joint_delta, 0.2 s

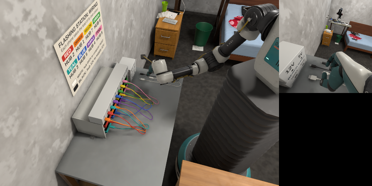R joints 4 20 86 -23 -101 139, 356 -503 867, 29 -31 -91, -72 -70 0, 10, tips 17 29 106, 17 65 108, 6 43 74, -10 40 66, -21 39 59. Torso joints 438. Base. Camera 779 344 1768, -25 -60 -76, -92 39 0

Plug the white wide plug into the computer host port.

R488469475470544514501t500499500i500500500m500500500r500500500l500500500 B500500500
